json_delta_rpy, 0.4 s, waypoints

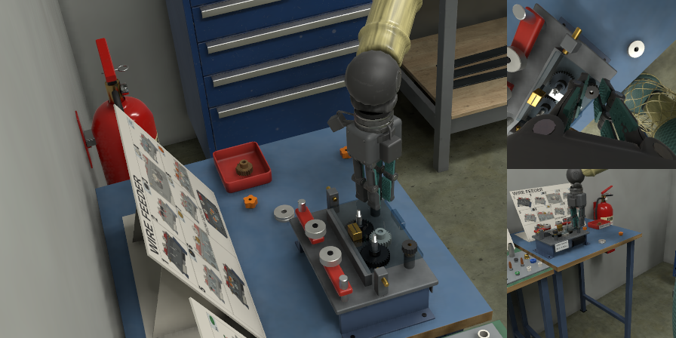R 736 -212 128, 0 0 -100, -100 -9 0, 20. Camera 1400 611 1009, -37 -70 -61, -84 53 -11

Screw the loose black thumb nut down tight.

{"arm": {"position": {"x": 0.3, "y": -0.1, "z": -0.3}, "rotation": {"roll": 0.0, "pitch": 0.0, "yaw": 17.1}, "grip": 0.00}}
